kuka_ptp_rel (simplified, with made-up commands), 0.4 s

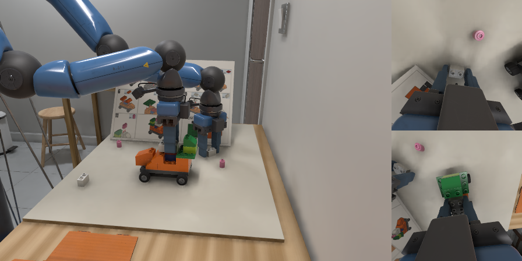R joints -27 30 73 0 -102 22, 552 23 100, 0 0 -100, 8 -100 0, 31. L joints -4 35 49 0 -85 -36, 628 175 23, 0 0 -100, -65 -76 0, 42. Torso joints 704. Base. Camera 743 -614 396, -18 92 -36, 98 20 1

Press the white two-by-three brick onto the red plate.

R: GRIP(0.2)
L: PTP_REL {A1 0.02, A2 0.38, A3 -0.80, A4 0.00, A5 0.42, A6 -0.02}
